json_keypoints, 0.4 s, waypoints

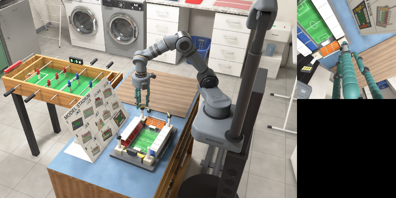R 488 62 148, -1 1 -100, 98 22 -1, 51. Base. Camera -65 1269 1173, 31 -74 -60, -92 -39 1
{"arm": {"points": [489.3, 59.9, 267.9, 453.5, 53.9, 148.1, 522.8, 69.2, 147.7]}, "base": [0.0, 0.0, 0.000]}

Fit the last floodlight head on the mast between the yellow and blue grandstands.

{"arm": {"points": [491.5, 57.0, 298.6, 454.7, 51.3, 179.1, 524.3, 65.4, 178.1]}, "base": [0.1, 0.1, 0.000]}
